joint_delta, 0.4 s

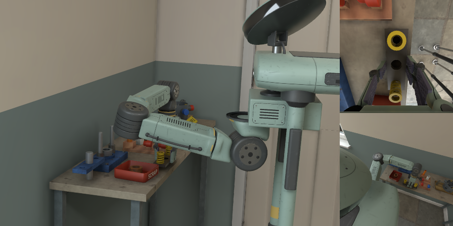R joints -14 102 78 117 74 95 -8, 511 -304 29, 0 0 -100, -99 13 0, 47. Torso joints 557. Base. Camera 269 1690 600, 11 -97 -20, -99 -12 4

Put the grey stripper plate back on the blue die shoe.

R472528456399470556608490 B500500500
